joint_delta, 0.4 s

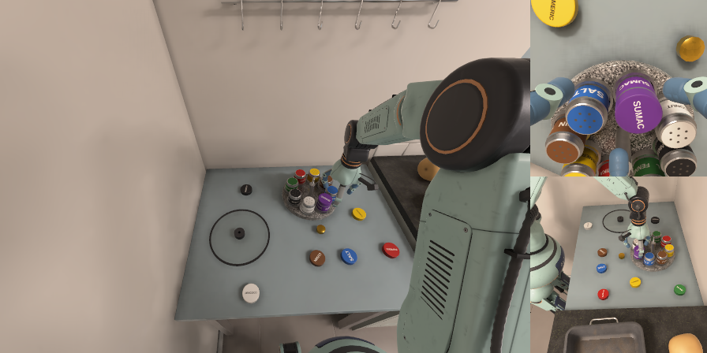R joints 7 26 102 1 46 -106, 483 -64 123, 0 0 -100, -14 99 0, 78, tips 0 -47 147, 41 24 147, -40 23 147. Torso joints 300. Base. Camera 49 208 692, 68 -2 -74, -3 -100 0

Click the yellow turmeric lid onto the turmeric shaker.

R596529502514471394501t500500500i500500500m500500500 B500500500
